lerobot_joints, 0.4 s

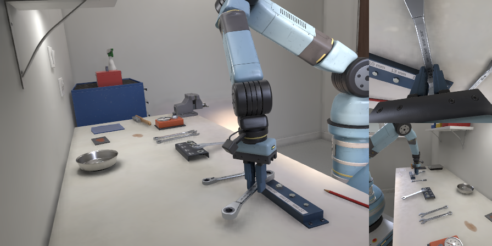R joints -23 52 57 116 -59 51 -143, 396 513 39, -1 -4 -100, 98 -19 0, 17. Camera 217 1195 372, 46 -86 -22, -89 -46 -9
{"j1.pos": -23.3, "j2.pos": 52.3, "j3.pos": 57.2, "j4.pos": 115.8, "j5.pos": -59.3, "j6.pos": 51.3, "j7.pos": -143.3, "grip.pos": 18}

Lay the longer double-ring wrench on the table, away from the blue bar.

{"j1.pos": -22.0, "j2.pos": 50.9, "j3.pos": 58.2, "j4.pos": 117.1, "j5.pos": -60.1, "j6.pos": 49.2, "j7.pos": -143.1, "grip.pos": 0}
